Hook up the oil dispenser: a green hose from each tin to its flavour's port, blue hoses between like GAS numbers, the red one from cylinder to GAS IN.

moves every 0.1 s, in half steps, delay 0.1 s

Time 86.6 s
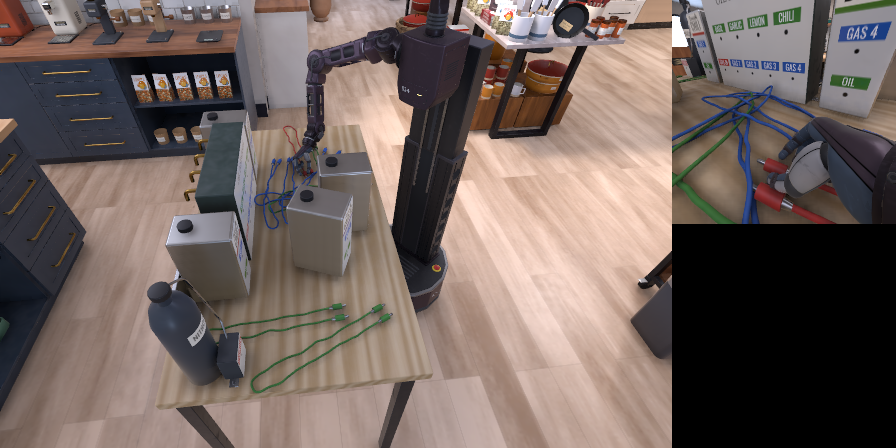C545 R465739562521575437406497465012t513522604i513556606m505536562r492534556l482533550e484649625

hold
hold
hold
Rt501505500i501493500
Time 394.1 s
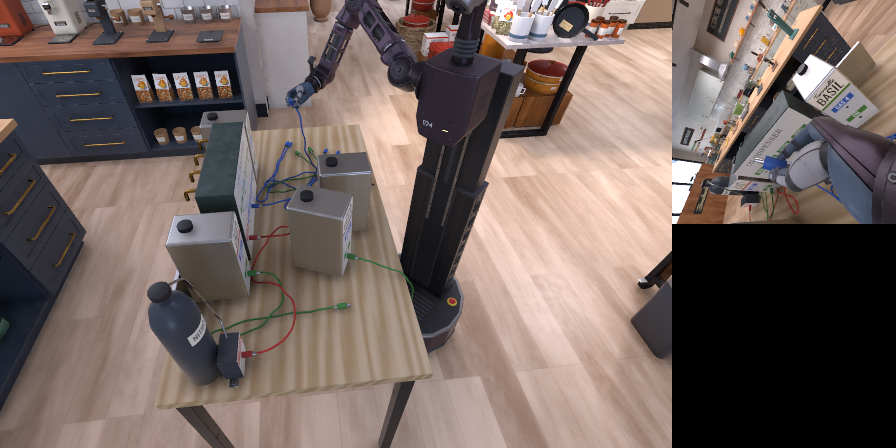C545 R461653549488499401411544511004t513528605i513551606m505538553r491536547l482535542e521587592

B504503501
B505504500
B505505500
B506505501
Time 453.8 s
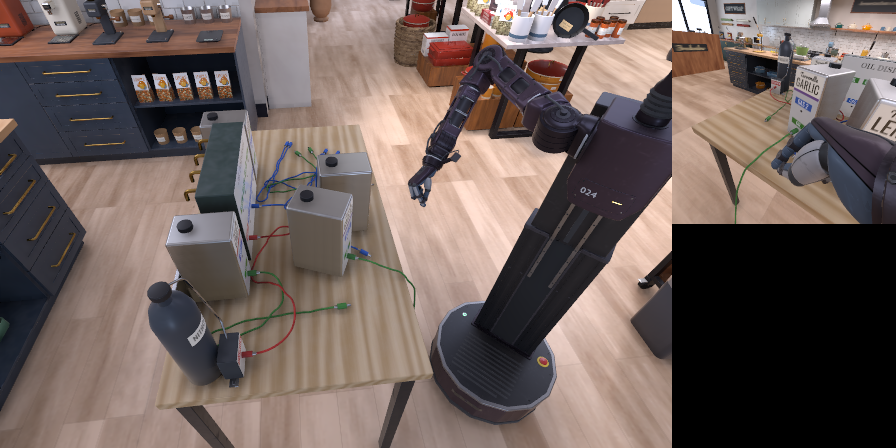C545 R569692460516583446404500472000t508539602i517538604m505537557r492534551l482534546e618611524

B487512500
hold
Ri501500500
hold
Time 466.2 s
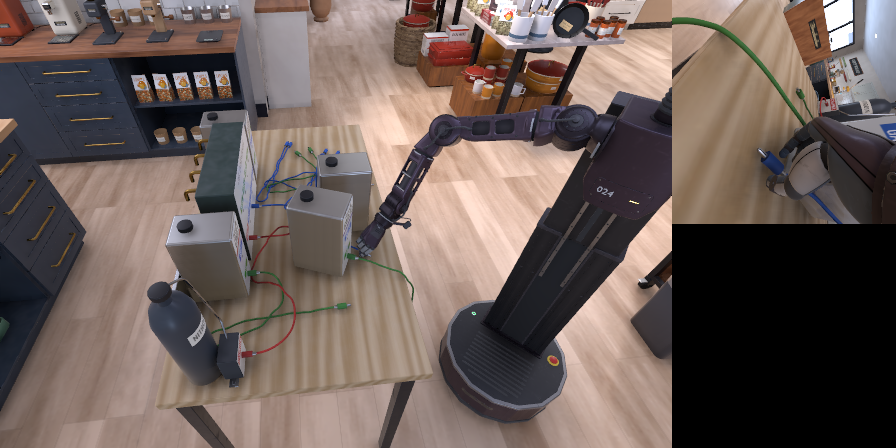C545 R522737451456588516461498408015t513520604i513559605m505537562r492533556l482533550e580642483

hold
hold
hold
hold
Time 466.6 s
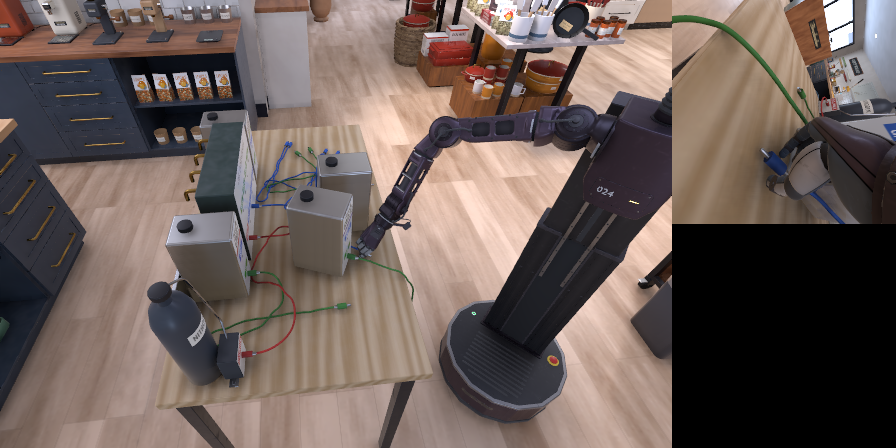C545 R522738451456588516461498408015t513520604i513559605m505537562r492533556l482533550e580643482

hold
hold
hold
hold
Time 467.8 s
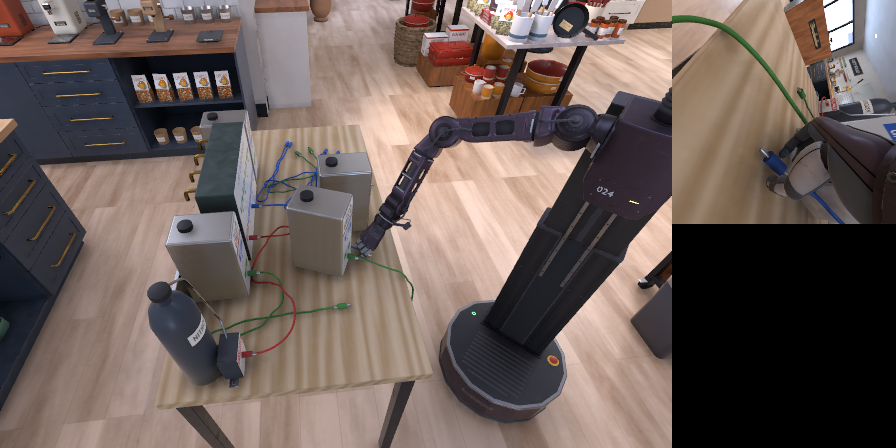C545 R522738451456588516461498408015t513520604i513559605m505537562r492533556l482533550e580643482

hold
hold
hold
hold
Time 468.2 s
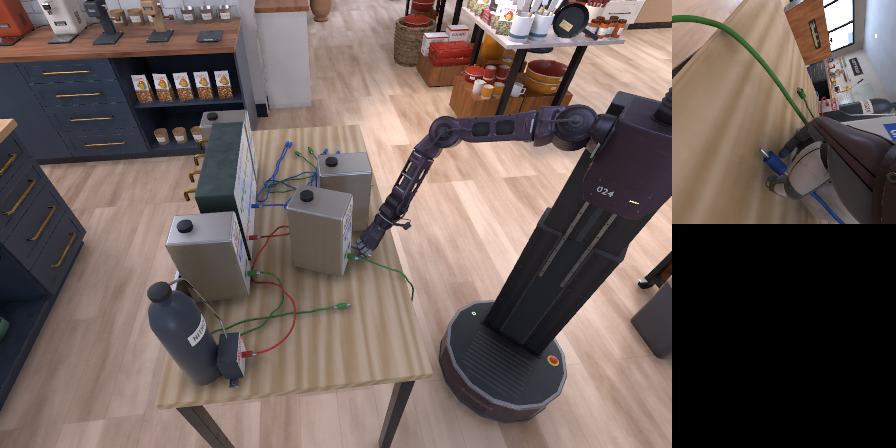C545 R522738451456588516461498408015t513520604i513559605m505537562r492533556l482533550e580643482

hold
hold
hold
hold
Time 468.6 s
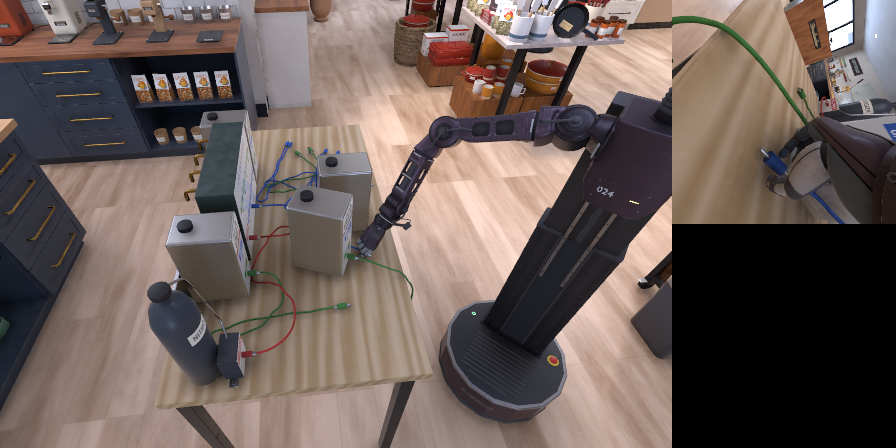C545 R522738451456588516461498408015t513520604i513559605m505537562r492533556l482533550e580643482

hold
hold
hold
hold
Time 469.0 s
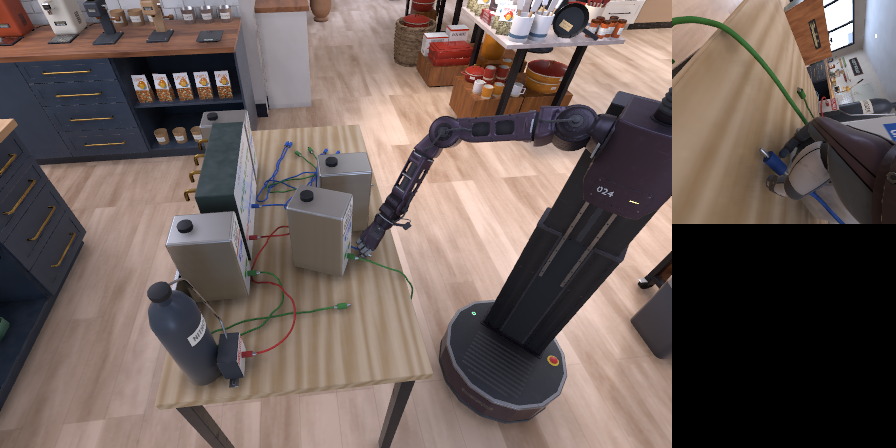C545 R522738451456588516461498408015t513520604i513559605m505537562r492533556l482533550e580643482

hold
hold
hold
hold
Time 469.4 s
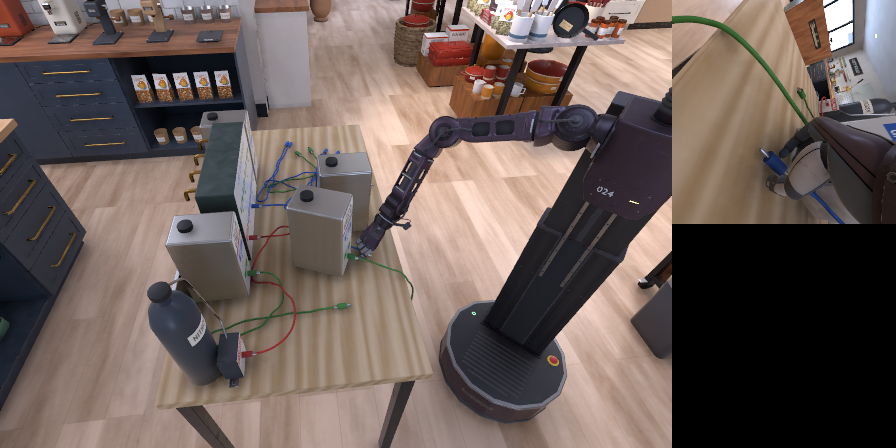C545 R522738451456588516461498408015t513520604i513559605m505537562r492533556l482533550e580643482

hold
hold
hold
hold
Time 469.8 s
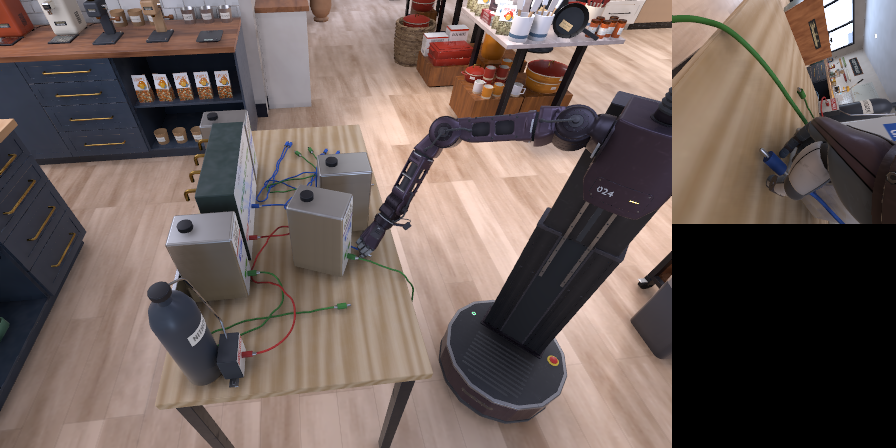C545 R522738451456588516461498408015t513520604i513559605m505537562r492533556l482533550e580643482

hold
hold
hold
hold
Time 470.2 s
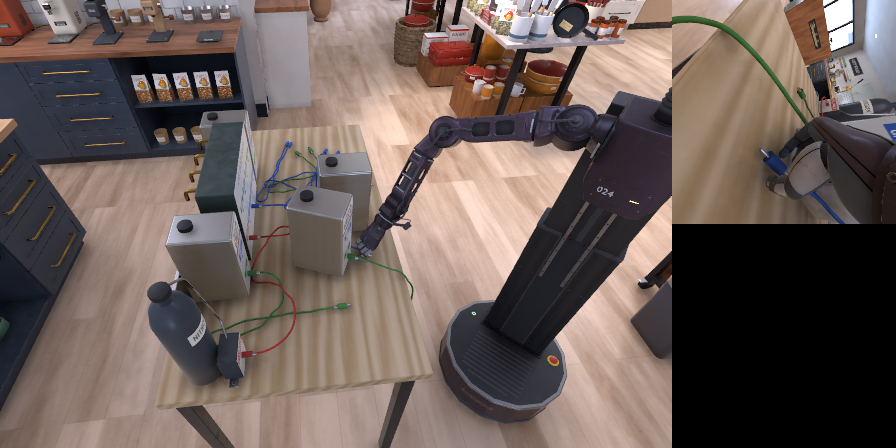C545 R522738451456588516461498408015t513520604i513559605m505537562r492533556l482533550e580643482

R504500497
Rt500504500i500495500
R502500498
Rt500504500i500495500
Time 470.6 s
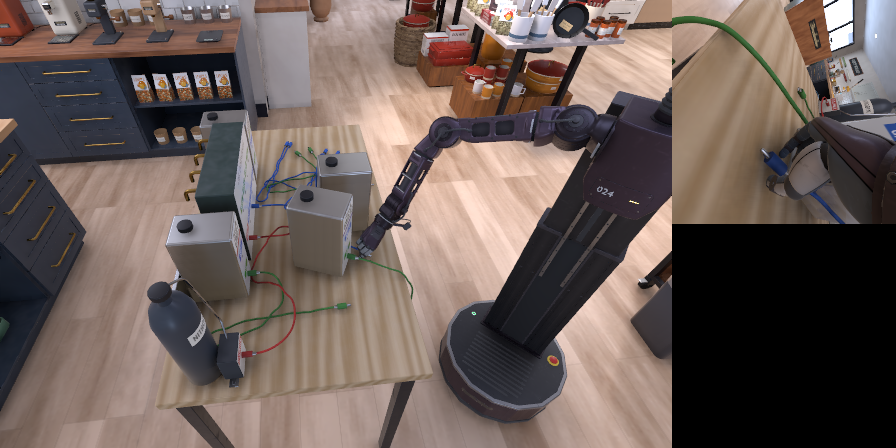C545 R522739450456588516461498408014t513520604i513558605m505537562r492533556l482533550e580643482

Rt500504500i500495500
R504498499i500495500
Rt500503500i501495500
Ri500497500
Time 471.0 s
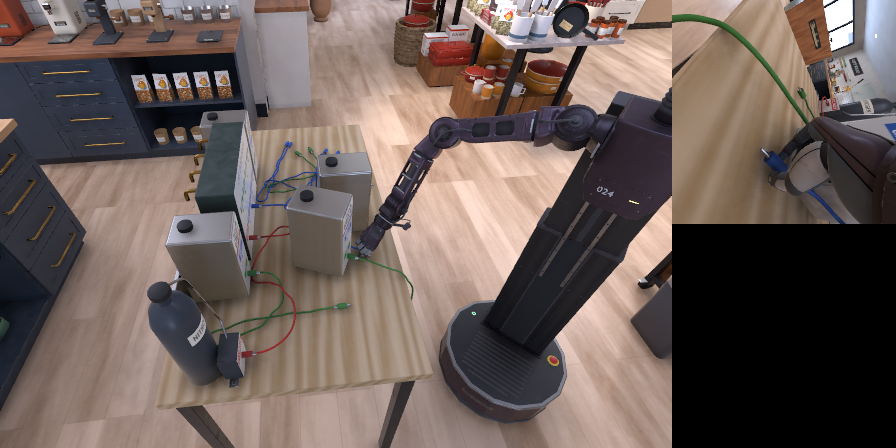C545 R522739451456588516461498408007t513525604i513552606m505537562r492533556l482533550e580643482

Rt501510497i502489496m500500499r500500499l501500499
Rt502522492i504478490m500500497r500500497l501500498
Rt503530486i506471484
Ri506473485m500500497l501500498
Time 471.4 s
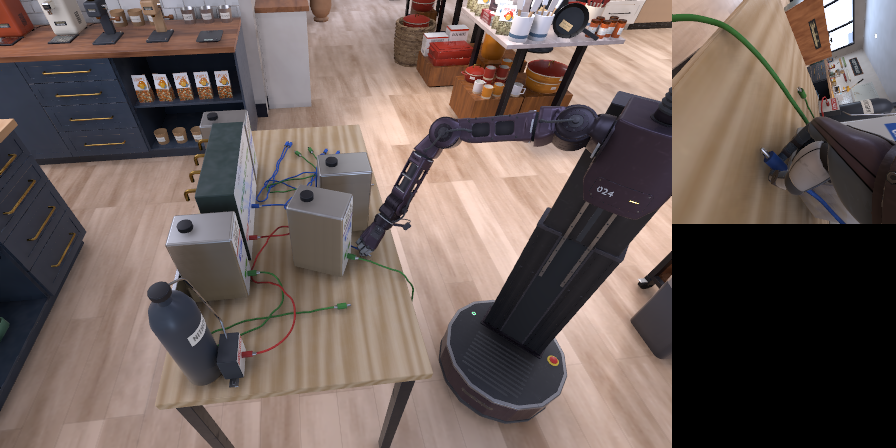C545 R522739451456588516461498408004t513526604i513549605m505537561r492533555l482533549e580643482

Rt504529486i506472484m500500497r500500498l500500498
Rr500500498
Rm500500497r500500498l500500498
hold
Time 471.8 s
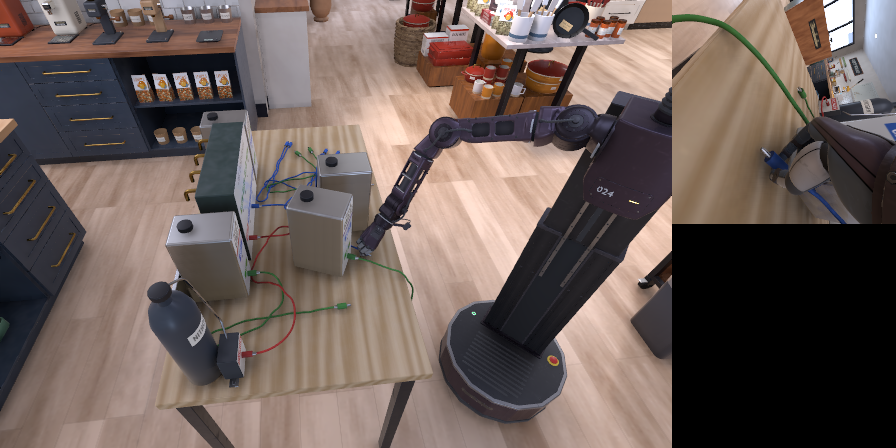C545 R522739451456588516461498408003t512528604i513549605m505537558r492533552l482533547e580643482

Rm500500497r500500498l500501498
hold
hold
R506498497m500501498r500501498l500501499
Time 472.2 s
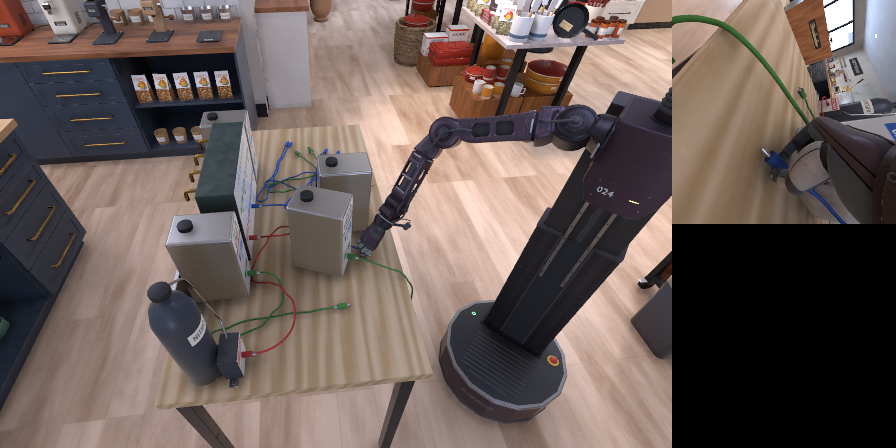C545 R522739451456588516461498408003t513528604i513549605m505537555r492533550l482534545e580643482

hold
hold
hold
Rr499501499l500501499
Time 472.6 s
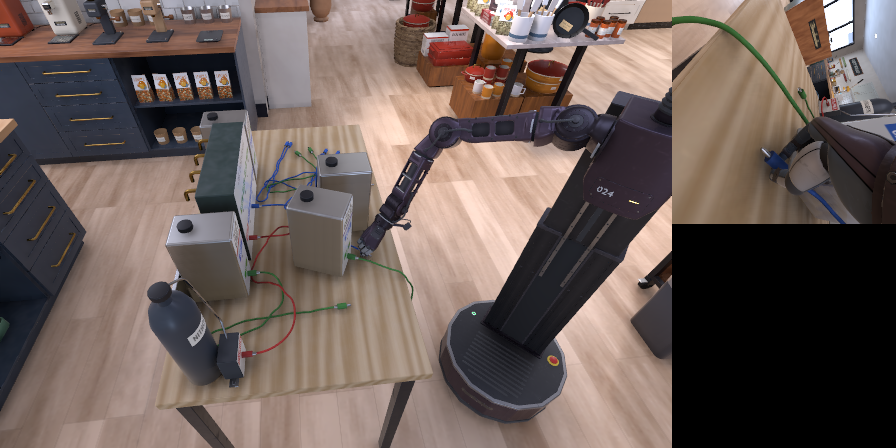C545 R522739450456588516461498408003t513528604i513549605m505538553r492534548l482535544e580643482

hold
R504496497
R507492497
R513486495
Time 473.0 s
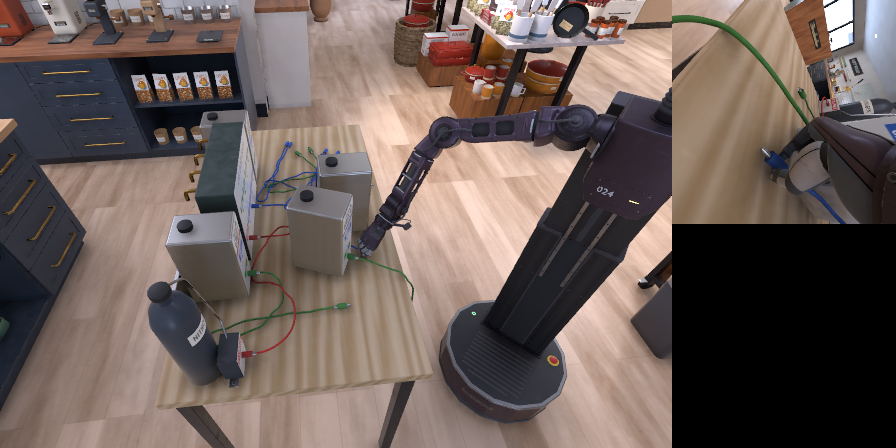C545 R522739450456588516461498408003t513528604i513549605m505538553r491535547l482536543e580643482

R523478492
R530472488
R535464483
R541462480500500498500
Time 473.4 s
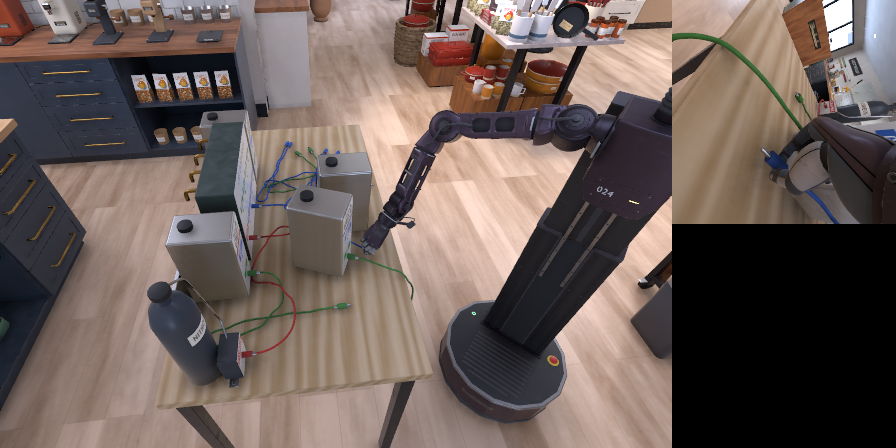C545 R526735449456588516461498408003t513528604i513549605m505538553r491535547l482536543e581639485

R542464476499500496500
R541466472497502496500
R538468466497506496500
R536470465497510496500
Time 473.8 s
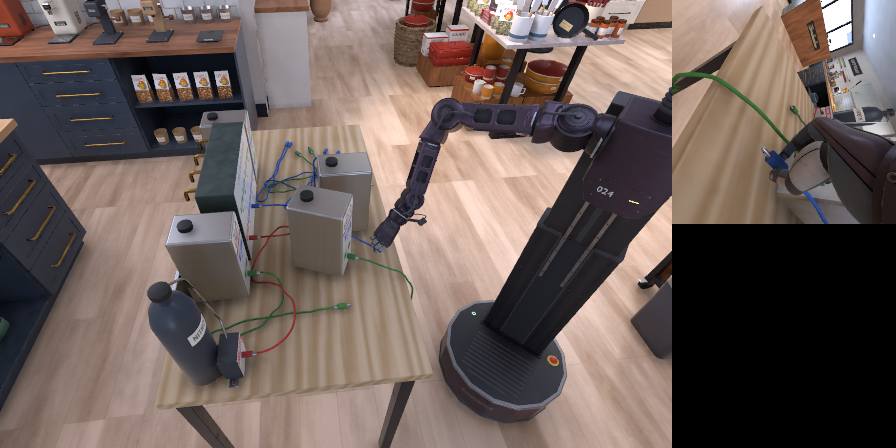C545 R533728445457589516460497408003t513528604i513549605m505538553r491535547l482536543e582633490

R535476459499514496500
R534482455499516496500
R533486449499518496500
R530490445497520496500
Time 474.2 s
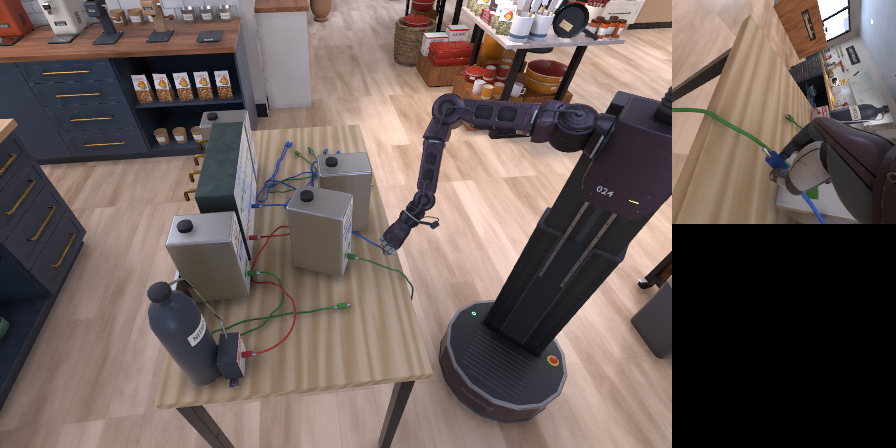C545 R540723438461590519452497412003t512528604i513549605m505538553r491535547l482536543e582631490

R527494440497520496500e479512455
R518498444500522500500t505521489i504480488r500501500e478512449
R513502451500520500500t503493504i498509504m500499502r500500501l500499501e480512449
R511504459500516500500t504497504i499506504m500499509r500499508l501497507
